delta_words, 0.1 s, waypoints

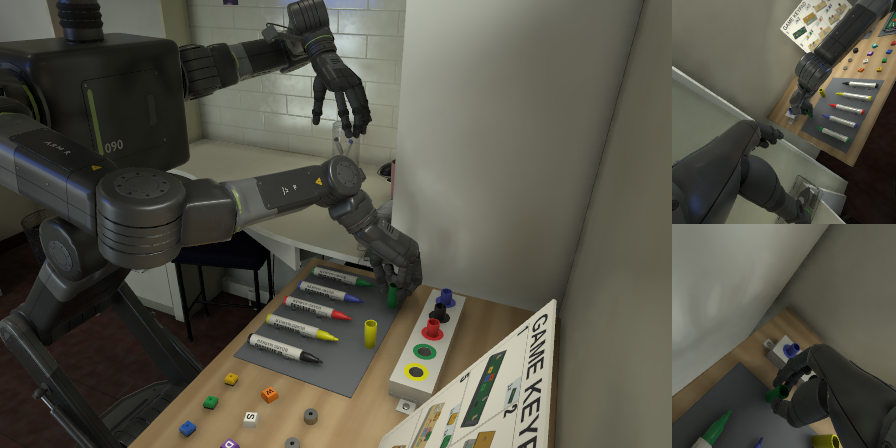R 106 470 690, 2 100 -1, 97 -2 -25, 11, tips 15 32 124, 24 57 126, 6 58 125, -10 40 64, -22 40 58. L -4 247 935, 0 100 -1, -60 1 80, 96, tips 15 12 123, 21 -106 124, 4 -106 125, -13 -107 122, -28 -104 102. Base. Camera 513, 0 45 89, 100 -1 0

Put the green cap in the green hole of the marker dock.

R right 5 up 28 near 30 ccw 1 close 11t501512496i499494497m500494498r500500497l501501497 L right 0 tipaway 0 B500500500
